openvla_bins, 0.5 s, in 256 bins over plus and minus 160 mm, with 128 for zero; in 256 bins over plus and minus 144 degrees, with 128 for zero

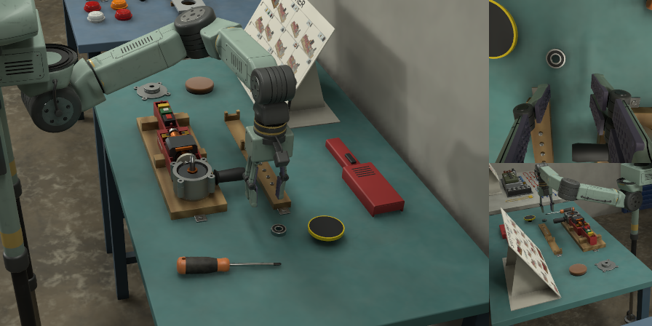R 43 59 1522, -4 83 55, -96 13 -27, 48. Base. Camera 974, 3 -83 -55

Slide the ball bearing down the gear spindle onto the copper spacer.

148 156 132 128 128 128 102 128 128 128
